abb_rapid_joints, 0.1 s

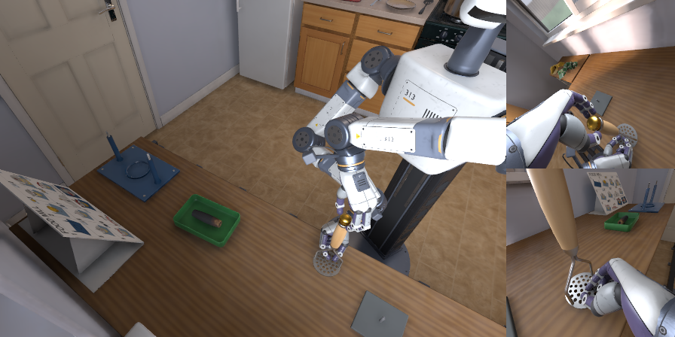R joints 38 9 -93 105 -17 -93 145, 423 113 13, 42 54 -73, 80 -61 0, 0, tips 20 35 123, 17 54 122, 7 43 73, -10 41 64, -21 39 58. L joints 125 15 -122 111 109 -96 167, 442 122 253, 0 -1 -100, -6 -100 1, 33, tips 15 -23 124, 24 -70 125, 6 -71 125, -10 -40 66, -21 -39 59. Torso joints 671. Base. Camera 829 372 854, -31 -61 -73, -89 45 0
T_ROB_R: MoveAbsJ [37.7,8.8,-93.0,105.1,-17.1,-93.1,145.2], vmax, fine, tool0;
T_ROB_R: g_MoveTo 0.0;
T_ROB_R: Set_thumb [19.7,35.1,122.5];
T_ROB_R: Set_index [17.3,54.4,122.1];
T_ROB_R: Set_middle [6.5,43.5,72.8];
T_ROB_R: Set_ring [-9.8,40.6,64.3];
T_ROB_R: Set_little [-21.4,39.4,58.1];
T_ROB_L: MoveAbsJ [125.4,14.7,-122.2,110.7,109.4,-96.3,167.0], vmax, fine, tool0;
T_ROB_L: g_MoveTo 33.2;
T_ROB_L: Set_thumb [15.0,-22.6,124.2];
T_ROB_L: Set_index [23.8,-70.3,125.1];
T_ROB_L: Set_middle [6.0,-71.2,125.4];
T_ROB_L: Set_ring [-9.9,-39.9,65.7];
T_ROB_L: Set_little [-21.4,-38.7,59.4];
Set_torso [671.1];
Set_base [0.0,0.0,0.0];

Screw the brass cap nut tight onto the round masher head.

T_ROB_R: MoveAbsJ [37.5,8.7,-93.2,103.9,-16.7,-92.6,145.3], vmax, fine, tool0;
T_ROB_R: g_MoveTo 8.7;
T_ROB_R: Set_thumb [15.1,29.6,123.9];
T_ROB_R: Set_index [15.4,63.6,125.2];
T_ROB_R: Set_middle [6.2,43.5,72.2];
T_ROB_R: Set_little [-21.4,39.3,58.0];
T_ROB_L: MoveAbsJ [125.3,14.8,-122.3,110.4,109.3,-96.3,166.4], vmax, fine, tool0;
T_ROB_L: g_MoveTo 30.8;
T_ROB_L: Set_thumb [15.0,-25.1,124.3];
T_ROB_L: Set_index [23.8,-68.4,125.0];
T_ROB_L: Set_middle [6.0,-68.7,125.4];
T_ROB_L: Set_ring [-10.0,-40.4,65.3];
T_ROB_L: Set_little [-21.2,-38.6,59.4];
